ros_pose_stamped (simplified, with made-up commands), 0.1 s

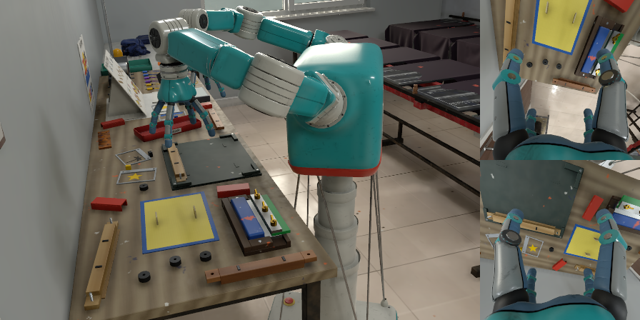R 413 59 293, 0 0 -100, 0 100 0, 126, tips 0 -73 123, 72 0 123, 0 72 123, -72 0 123. L 321 425 313, 0 0 -100, 0 -100 0, 126, tips 0 73 123, 73 0 123, 0 -73 123, -73 0 123. Base. Camera -97 1318 672, 27 -87 -41, -96 -27 -6
right_pose: {position: {x: 0.4130, y: 0.0588, z: 0.2928}, orientation: {x: 0.000, y: 1.000, z: 0.000, w: 0.000}}
right_gripper: {position: 0.1261}
right_thumb: {thumb_x: 0.0000, thumb_y: -0.0725, thumb_z: 0.1232}
right_index: {index_x: 0.0724, index_y: 0.0000, index_z: 0.1233}
right_middle: {middle_x: 0.0000, middle_y: 0.0724, middle_z: 0.1233}
right_ring: {ring_x: -0.0724, ring_y: 0.0000, ring_z: 0.1233}
left_pose: {position: {x: 0.3208, y: 0.4248, z: 0.3134}, orientation: {x: -1.000, y: 0.000, z: 0.000, w: 0.000}}
left_gripper: {position: 0.1261}
left_thumb: {thumb_x: 0.0000, thumb_y: 0.0727, thumb_z: 0.1231}
left_index: {index_x: 0.0728, index_y: 0.0000, index_z: 0.1231}
left_middle: {middle_x: 0.0000, middle_y: -0.0728, middle_z: 0.1231}
left_ring: {ring_x: -0.0728, ring_y: 0.0000, ring_z: 0.1231}
base: {forward: 0.0000, left: 0.0000, turn_left: 0.000}

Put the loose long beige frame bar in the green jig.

right_pose: {position: {x: 0.4142, y: 0.0586, z: 0.2922}, orientation: {x: 0.000, y: 1.000, z: 0.000, w: 0.000}}
left_pose: {position: {x: 0.3220, y: 0.4249, z: 0.3129}, orientation: {x: -1.000, y: 0.000, z: 0.000, w: 0.000}}
base: {forward: -0.0006, left: 0.0034, turn_left: -0.077}
